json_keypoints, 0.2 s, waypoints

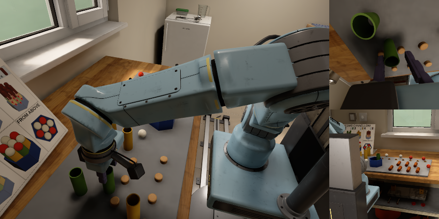R 464 331 88, 1 0 -100, 0 -100 0, 42. Base. Camera 290 569 495, 15 -80 -59, -97 -24 8
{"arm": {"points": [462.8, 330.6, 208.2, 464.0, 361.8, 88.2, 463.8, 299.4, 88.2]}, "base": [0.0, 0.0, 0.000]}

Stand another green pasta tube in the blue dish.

{"arm": {"points": [462.7, 330.7, 208.3, 463.9, 354.4, 88.3, 463.7, 307.1, 88.3]}}
